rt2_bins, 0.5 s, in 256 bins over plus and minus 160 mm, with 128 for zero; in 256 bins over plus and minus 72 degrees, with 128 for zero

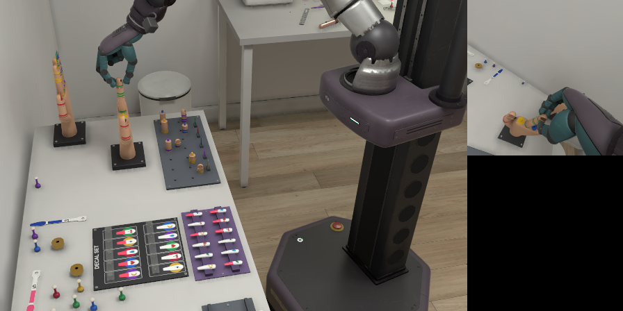R 634 -208 997, -1 0 -100, 94 -33 -1, 15, tips 14 33 124, 24 63 125, 7 64 125, -10 42 56, -22 42 51. Base. Camera 922 966 1629, -37 -72 -58, -90 44 1

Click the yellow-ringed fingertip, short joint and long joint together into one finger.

0 128 128 128 128 128 128 206 129 126 129 128 129 128 128 128 128 128 127 132 128 127 132 128 128 128
